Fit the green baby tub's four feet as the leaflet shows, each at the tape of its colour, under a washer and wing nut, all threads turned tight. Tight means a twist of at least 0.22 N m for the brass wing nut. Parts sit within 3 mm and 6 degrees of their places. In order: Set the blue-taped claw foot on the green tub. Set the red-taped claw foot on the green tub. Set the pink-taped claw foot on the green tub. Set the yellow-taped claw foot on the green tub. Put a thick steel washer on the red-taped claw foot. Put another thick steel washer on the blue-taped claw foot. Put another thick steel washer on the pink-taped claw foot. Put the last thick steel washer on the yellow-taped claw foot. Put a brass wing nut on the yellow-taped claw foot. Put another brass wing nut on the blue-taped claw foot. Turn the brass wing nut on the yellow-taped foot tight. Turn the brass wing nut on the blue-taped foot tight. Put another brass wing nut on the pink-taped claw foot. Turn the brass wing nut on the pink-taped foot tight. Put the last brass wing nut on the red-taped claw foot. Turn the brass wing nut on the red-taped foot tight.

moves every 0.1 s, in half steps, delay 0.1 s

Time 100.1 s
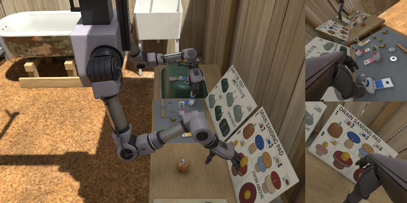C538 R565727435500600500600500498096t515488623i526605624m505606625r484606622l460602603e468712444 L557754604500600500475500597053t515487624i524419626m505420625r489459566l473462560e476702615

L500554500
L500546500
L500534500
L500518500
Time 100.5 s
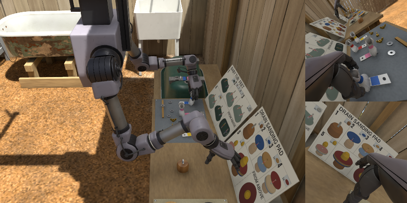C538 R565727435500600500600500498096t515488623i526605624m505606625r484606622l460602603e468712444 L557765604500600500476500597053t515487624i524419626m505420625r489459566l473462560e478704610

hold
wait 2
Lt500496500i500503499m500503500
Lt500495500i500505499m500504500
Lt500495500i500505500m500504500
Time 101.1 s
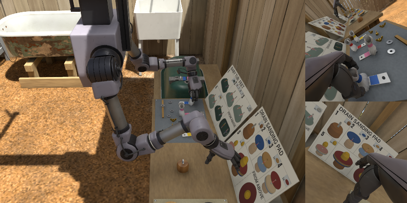C538 R565727435500600500600500498096t515488623i526605624m505606625r484606622l460602603e468712444 L557766604500600500476500597050t515486624i523421625m505421625r489459566l473462560e478704609

Lt500496500i500504500m500504500
Lt500496500i500504500m500504500
Li500504500m500504500
Lt500496500i500504500m500504500
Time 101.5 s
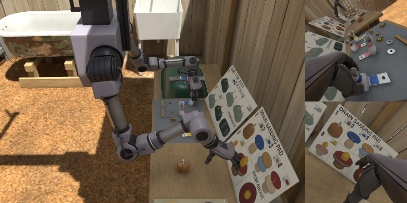C538 R565727435500600500600500498096t515488623i526605624m505606625r484606622l460602603e468712444 L557766604500600500476500597039t515480624i523426625m505426625r489459566l473462560e478704609

Lt500496500i500504500m500504500
Li500504500m500504500
Lt500496500i500504500m500504500
Lt500496500i500504500m500504500
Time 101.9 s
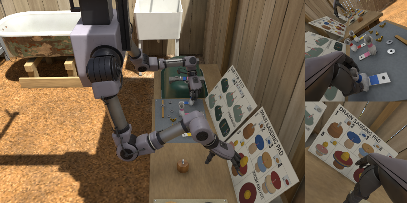C538 R565727435500600500600500498096t515488623i526605624m505606625r484606622l460602603e468712444 L557766604500600500476500597030t515476624i522431625m505431625r489459566l473462560e478704609

Lt500496500i500504500m500504500
Lt500496500i500504500m500504500
Lt500496500i500504500m500504500
Lt500496500i500504500m500504500
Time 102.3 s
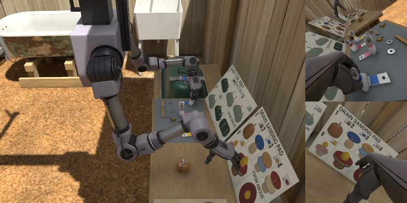C538 R565727435500600500600500498096t515488623i526605624m505606625r484606622l460602603e468712444 L557766604500600500476500597021t515472624i522436625m505436625r489459566l473462560e478704609

Lt500496500i500504500m500504500
Lt500498500i500504500m500504500
Lt500499500i500501500m500499500
Lt501485496i500506498m500505498r500500499l500500499
L500500502t503471488i499513495m500512494r500500497l500500497
Lt505462481i498519492m500518491
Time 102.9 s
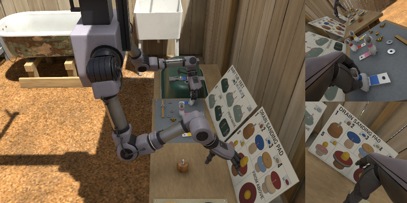C538 R565727435500600500600500498096t515488623i526605624m505606625r484606622l460602603e468712444 L557766604500600500476500597016t515469625i522439625m505439625r489459566l473462560e478704609

Lt505464482r500500497
Lt505464482i498520491m500519490r500500497l500500498
L500500500500500500500l500500498
Li498520492r500500497l500500498
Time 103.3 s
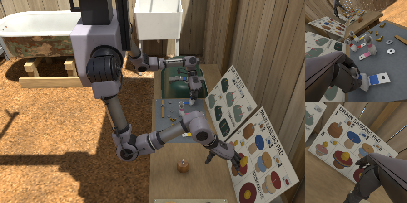C538 R565727435500600500600500498096t515488623i526605624m505606625r484606622l460602603e468712444 L557766604500600500476500597012t515466624i522439625m505439625r489459562l473462557e478704609

Lr500500497l500500498
hold
L502490500r500499497l500499498
L502476500
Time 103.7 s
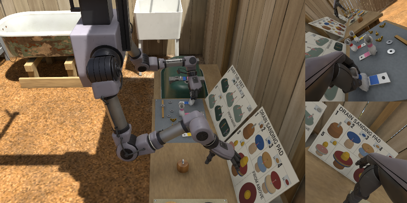C538 R565727435500600500600500498096t515488623i526605624m505606625r484606622l460602603e468712444 L557766604500600500476500597012t515466624i522440625m505439625r488459559l473462554e478704609

L502450502
L502424502r500499499l500499498
L502400502
L502390502500498500500
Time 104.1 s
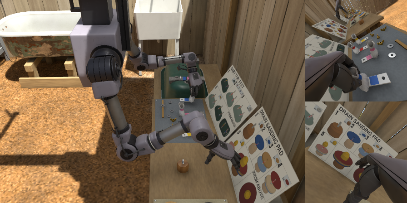C538 R565727435500600500600500498096t515488623i526605624m505606625r484606622l460602603e468712444 L557757604500600500476500597012t515466624i522439625m505439625r488458557l473461552e476703613

L496396514500484500500
L490420530500462502500
L480450544498444502500
L479474548498436500500
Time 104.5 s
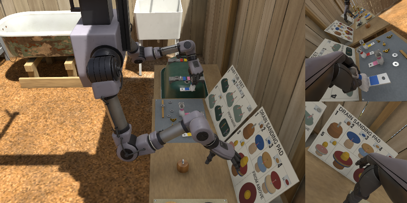C538 R566727435500600500600500498096t515488623i526605624m505606625r484606622l460602603e468712444 L556737607500600501463499593012t515466624i522439625m505439625r488458556l472461551e470696625

L479488552498434500500
L481492552500432500500
L487492552500432498500t506466483i498521491l500499500
L497492550500432498500
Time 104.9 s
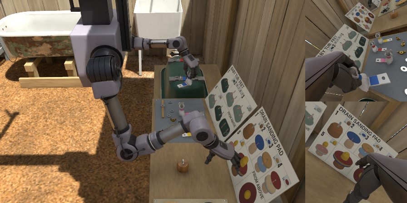C538 R565727435500600500600500498096t515488623i526605624m505606625r484606622l460602603e468712444 L552734617499600500425499566012t515466624i522439625m505439625r488458556l472461551e455683641

L505492552500432498500
L511492554500430500500
L507492554502432500500
L499492554502430500500
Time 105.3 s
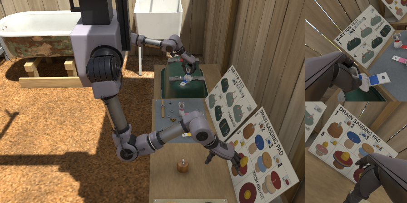C538 R565727435500600500600500498096t515488623i526605624m505606625r484606622l460602603e468712444 L552733628499600499403500523012t515466624i522439625m505439625r488458556l472460551e448677645

L489492552502432500500
L483492552502432500500
L481492554502432500500
L479492554502430500500
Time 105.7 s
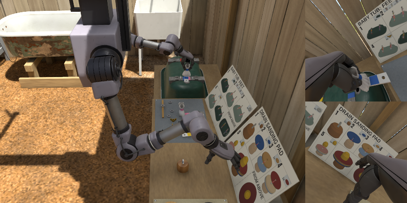C538 R565727435500600500600500498096t515488623i526605624m505606625r484606622l460602603e468712444 L550732638499600499403499475012t515466624i522439625m505439625r488458556l472460551e445677645

L479492556502430500500
L479492554502432500500
L477490556502430500500
L471490556502430502500
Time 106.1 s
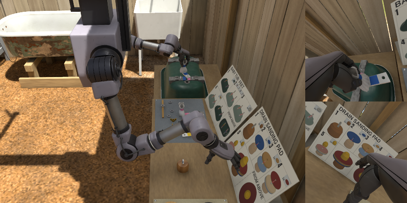C538 R565727435500600500600500498096t515488623i526605624m505606625r484606622l460602603e468712444 L546731649500600499427500432012t515466624i522439625m505439625r488458556l472460551e445679643

L461492556502430502500
L451492555502432502500
L447492555502430502500
L449492557500430502500
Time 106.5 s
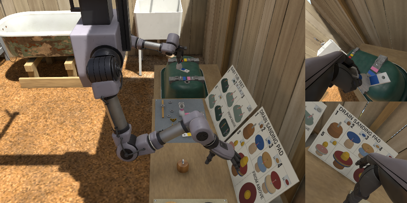C538 R565727435500600500600500498096t515488623i526605624m505606625r484606622l460602603e468712444 L538729660500600500467500405012t516466624i522439625m505439625r488458556l472460551e447679643

L457490554500432500500
L469490550502438502500
L478492540502448502500
L488494528500462502500
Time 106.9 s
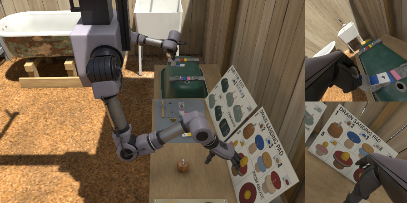C538 R565727435500600500600500498096t515488623i526605624m505606625r484606622l460602603e468712444 L529728670501600500514500401012t516466624i522439625m505439625r488458556l472460551e450676646

L492494520500478502500
L496496510
hold
hold
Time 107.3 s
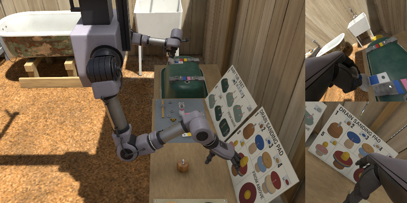C538 R565727435500600500600500498096t515488623i526605624m505606625r484606622l460602603e468712444 L528728674500600500532500405012t516466624i522439625m505439625r488458556l472460551e453678645

hold
hold
hold
L502496502
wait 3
L502510498504504498500
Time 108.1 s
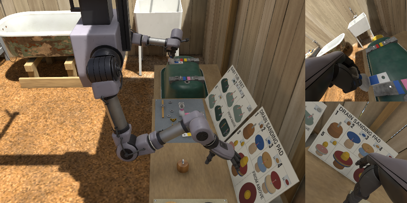C538 R565727435500600500600500498096t515488623i526605624m505606625r484606622l460602603e468712444 L528728674500600500532500405012t516466624i522439625m505439625r488458556l472460551e453678644

L502526496508508498500
L500554494510508498500t504466484m500519490
L502570494
L502580496504502498500
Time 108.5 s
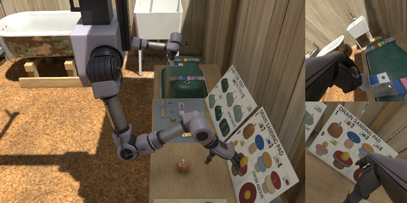C538 R565727435500600500600500498096t515488623i526605624m505606625r484606622l460602603e468712444 L528734674501600504528504404012t516466624i522439625m505439625r488458556l472460551e452685639

L502574500
L500556502
R500500502 L500540502
L502518500
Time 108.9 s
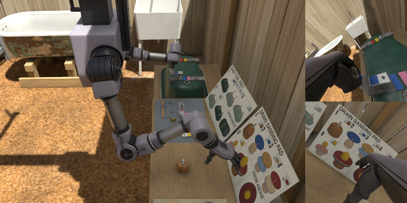C538 R565727435500600500600500498096t515488623i526605624m505606625r484606622l460602603e468712444 L528749673501600505527505404012t515466624i522439625m505439625r488458556l472460551e454696628

hold
L502496502
hold
hold
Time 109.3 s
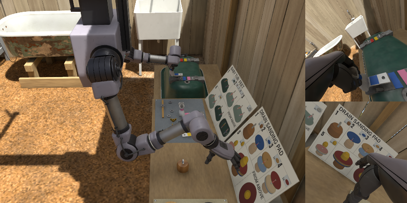C538 R565727435500600500600500498096t515488623i526605624m505606625r484606622l460602603e468712444 L528752673502600506527505404012t515466624i522439625m505439625r488458556l472460551e454697627

hold
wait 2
L500502500
L500508500
L500512500
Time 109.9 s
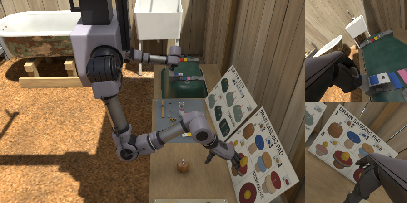C538 R565727435500600500600500498096t515488623i526605624m505606625r484606622l460602603e468712444 L528753673502600506527505404012t515466624i522439625m505439625r488458556l472460551e454697626

L500510502
L500506502
L502504502
hold
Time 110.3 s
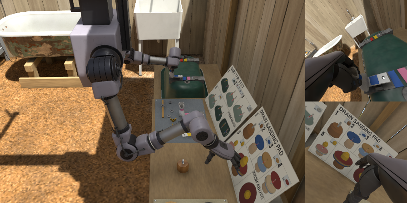C538 R565727435500600500600500498096t515488623i526605624m505606625r484606622l460602603e468712444 L528756673502600506527505404012t515466624i522439625m505439625r488458556l472460551e455699625

hold
hold
L500502500
L500508500
L500510500
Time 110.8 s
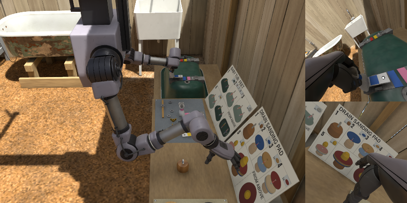C538 R565727435500600500600500498096t515488623i526605624m505606625r484606622l460602603e468712444 L528756674502600506527505404012t515466624i522439625m505439625r488458556l472460551e455699624

L500508500
L500508502
L500506502
L502502502
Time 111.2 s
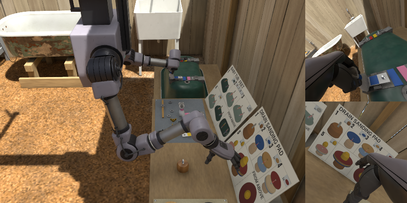C538 R565727435500600500600500498096t515488623i526605624m505606625r484606622l460602603e468712444 L528759673502600506527505404012t515466624i522439625m505439625r488458556l472460551e456700623

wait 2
L500498500
L500500500t503474489i499517493m500515493
Lt501491497i500506498m500505498
Lt500501500i500499500m500499500
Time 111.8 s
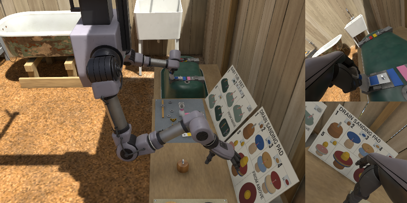C538 R565727435500600500600500498096t515488623i526605624m505606625r484606622l460602603e468712444 L528760674502600506527505404012t515467624i522439625m505439625r488458556l472460551e456700623

hold
Li500499500m500499500
Lt500501500m500499500
Lt500502500i500498500m500497500
Lt500507500i501494500m500493500r500501503l500501502
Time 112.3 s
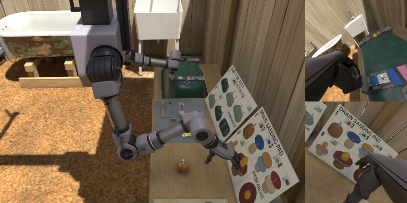C538 R565727435500600500600500498096t515488623i526605624m505606625r484606622l460602603e468712444 L528760674502600506527505404017t515469624i522437626m505437625r488458556l472460551e456700623

Lt500510500i501490499m500490500r500501505l500501504
Lt500511500i501489500m500489500r500501505l500501504
Lt500511500i501490500m500489500r500501506l500501505
Lt500509500i501492500m500491500r500501505l500501504
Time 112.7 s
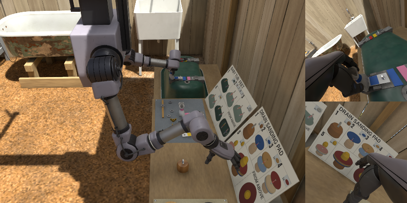C538 R565727435500600500600500498096t515488623i526605624m505606625r484606622l460602603e468712444 L528760674502600506527505404038t515479624i523426625m505426625r488459561l473461555e456700623

Lm500495500l500501504
Ll500501502
Li500499500r500500501
hold
R498500500500502500500 L500498500
R484500498500510500500 L500482500
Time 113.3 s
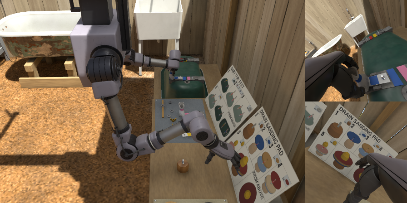C538 R565727435500600500600500498096t515488623i526605624m505606625r484606622l460602603e468712444 L528760674502600506527505404052t515487624i523420625m505419625r489460566l473462559e456700623

R468500496500520500500 L500462500
R446502495500534500500 L500436500500502500500
R428502493500548500500 L504418498500506500500
R412502491500556500500 L514420492500526502500
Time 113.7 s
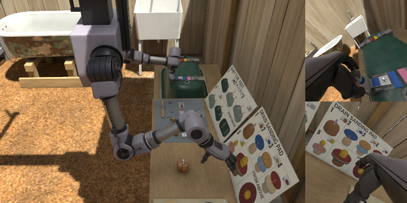C538 R559727434500600500599500484096t515488623i526605624m505606625r484606622l460602603e463714446 L528753673502600506527505404052t515487624i524420625m505419625r489460566l473462559e454697626

R408502489500560500500 L524440484498546502500
R404500487500562502500 L536464478498560502500
R404500489500562502500 L546482478498564502500
R406500487500562502500 L558490475498566500500
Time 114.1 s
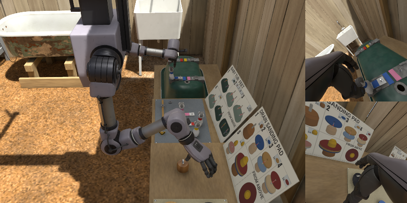C538 R540727432501600501583500445096t515488623i526605624m505606625r484606622l460602603e448716457 L533739670503600505499505400052t515487624i524420625m505419625r489460566l473462559e448689636

R404502487498564502500 L566492473498568500500
R402502489498564502500 L564492473498568500500
R404502489500562502500 L560492475498566500500
R402502487500564502500 L554492475500566498500
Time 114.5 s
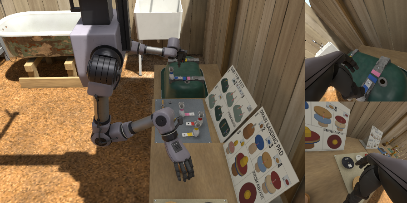C538 R521727430501600500551500414096t515488623i526605624m505606625r484606622l460602603e436714469 L545738665503600502453503412052t515487624i524420625m505419625r489460566l473462559e449687637

R406502487500562502500 L546494475500566498500
R414500489500558502500 L538494476500566500500
R426500493500550502500 L536492478498566500500
R444500493500538502500 L536492476498566500500
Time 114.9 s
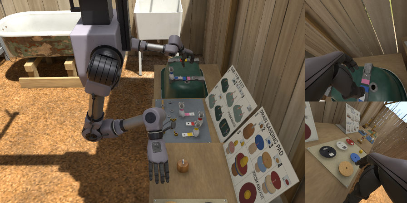C538 R501728427501600500510500400096t515488623i526605624m505606625r484606622l460602603e427712473 L555736660503600501418503443052t515487624i524420625m505419625r489460566l473462559e450683640

R462502496500526502500 L532492476500568500500
R482502496 L524492476500566500500
L514492478500566500500
R498500500 L502490478498566500500
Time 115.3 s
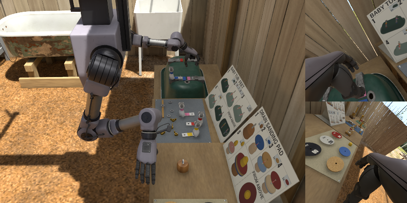C538 R493728426500600500490500401096t515488623i526605624m505606625r484606622l460602603e423710472 L561735654502600499401502487052t515487624i524420625m505419625r489460566l473462559e454679644

R500500502500500500500 L490492478498566500500
L480492476500568502500
R500500500 L470492476500568502500
L462492476500568502500
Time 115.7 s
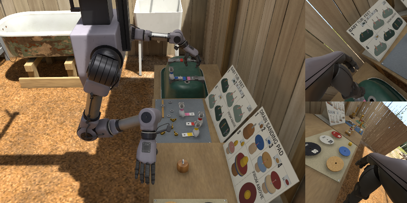C538 R492728427500600500490500401096t515488623i526605624m505606625r484606622l460602603e422710472 L559733649501600499406502534052t515487624i524420625m505419625r489460566l473462559e457672648

L456492476498566500500
L454492477498566502500
L454492477500566502500
L454492477500568502500
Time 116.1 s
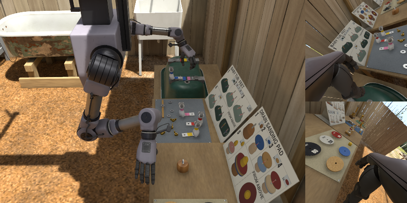C538 R492728427500600500490500401096t515488623i526605624m505606625r484606622l460602603e422710472 L551732644501600499432501574052t515487624i524420625m505419625r489460566l473462559e458666651

L454492477500566502500
L454492477500566502500
L452492475500566502500
L444494475500566502500
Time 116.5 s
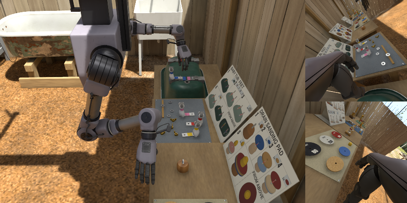C538 R492728427500600500490500401096t515488623i526605624m505606625r484606622l460602603e422710472 L541730640500600500475500597052t515487624i524420625m505419625r489460566l473462559e460666651

L436494477500564502500
L430492479500562502500
L432494483500554502500
L446496487500540502500
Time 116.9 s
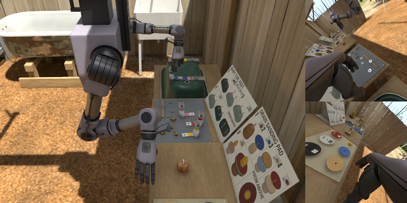C538 R492728427500600500490500401096t515488623i526605624m505606625r484606622l460602603e422710472 L529728634501600500521500598052t515487624i524420625m505419625r489460566l473462559e459664652

L464496490500528502500
L482498494
hold
L498500502
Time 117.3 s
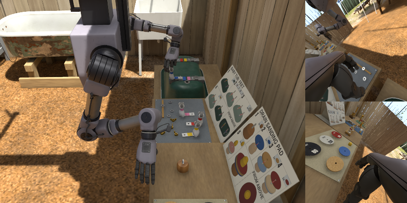C538 R492728427500600500490500401096t515488623i526605624m505606625r484606622l460602603e422710472 L520728632500600500541500591052t515487624i524420625m505419625r489460566l473462559e457659654

L500498502500502500500
hold
L500500500500500500500
hold
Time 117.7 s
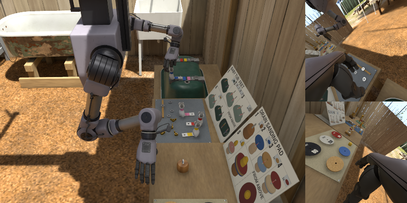C538 R492728427500600500490500401096t515488623i526605624m505606625r484606622l460602603e422710472 L520727633500600500542500591052t515487624i524420625m505419625r489460566l473462559e457659654

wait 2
Rr500499500
Rr502480500l502492504
Rr504448487l508464505
Rr505437457l512440485
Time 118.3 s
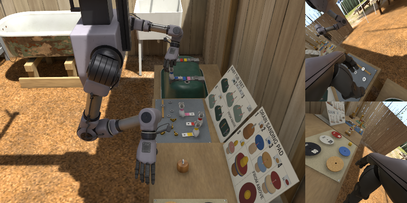C538 R492728427500600500490500401096t515488623i526605624m505606625r485595622l461598605e422710472 L520728633500600500541500591052t515487624i524420625m505419625r489460566l473462559e457658654

Rr503456447l511445458
Rr501483461l505471454
Rr500499482l501494472
Rl500501490
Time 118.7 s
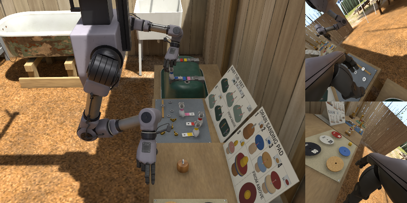C538 R492728427500600500490500401096t515488623i526605624m505606625r489539571l473536566e422710472 L520728633500600500542500591052t515487624i524420625m505419625r489460566l473462559e457658654

Rr500501497l500501496 B500500499
Rl500501497 B500499493
B499496481
B499493467
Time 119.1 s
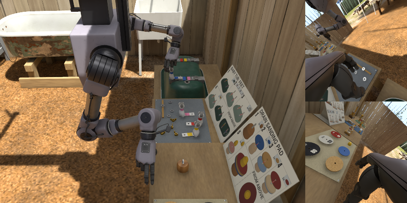C538 R491728426500600500488500401096t515488623i526605624m505606625r489540567l473538560e422710472 L522728631500600500543500590052t515487624i524420625m505419625r489460566l473462559e457658654

B498490453
B498488442
B497486434
B497484426
